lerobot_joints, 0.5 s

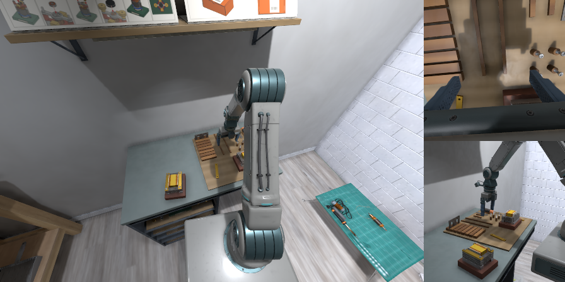R joints 9 35 2 106 -1 35 -14, 570 -58 105, 6 1 -100, 14 -99 0, 108. Torso joints 587. Base. Camera 2 137 748, 67 -11 -73, -17 -99 0
{"j1.pos": 8.7, "j2.pos": 35.2, "j3.pos": 2.3, "j4.pos": 105.8, "j5.pos": -0.5, "j6.pos": 35.5, "j7.pos": -14.2, "grip.pos": 98, "t1.pos": 587.5, "forward.pos": 0.0, "left.pos": 0.0, "turn_left.pos": 0.0}

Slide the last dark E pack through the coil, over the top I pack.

{"j1.pos": -1.9, "j2.pos": 42.5, "j3.pos": 1.7, "j4.pos": 92.2, "j5.pos": -0.7, "j6.pos": 38.4, "j7.pos": -4.4, "grip.pos": 98, "t1.pos": 587.5, "forward.pos": 0.0, "left.pos": 0.0, "turn_left.pos": 0.0}
